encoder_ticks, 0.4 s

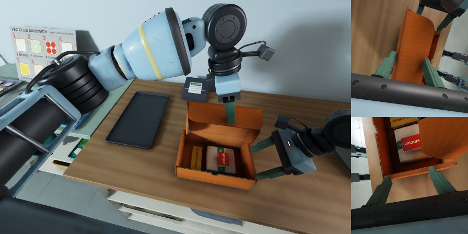R joints 106 60 -91 116 104 -60 -42, 436 -182 82, -1 52 -86, 100 3 0, 78. L joints 113 8 -72 81 94 -91 -14, 493 -69 217, -3 -32 -95, -100 -2 4, 55. Torso joints 438. Base. Camera 174 17 491, 69 14 -71, 20 -98 0
3257,2733,1011,3365,3232,1360,1572,78,3333,2136,1231,2973,3119,1016,1888,55,438,0,0,2048

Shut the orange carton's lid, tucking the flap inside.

3251,2728,1000,3366,3207,1367,1579,78,3317,2172,1205,3122,3046,1054,1982,55,437,0,0,2048
